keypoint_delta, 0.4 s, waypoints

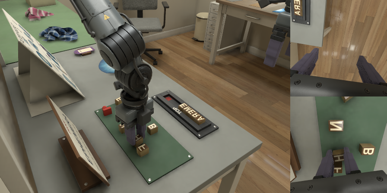R -29 473 460, 0 100 0, 72 0 69, 27. L 380 279 578, 0 100 0, 84 0 55, 94. Camera 1305, 0 58 81, 100 0 0

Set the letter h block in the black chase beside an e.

R512461513519500519480500482 L500500500
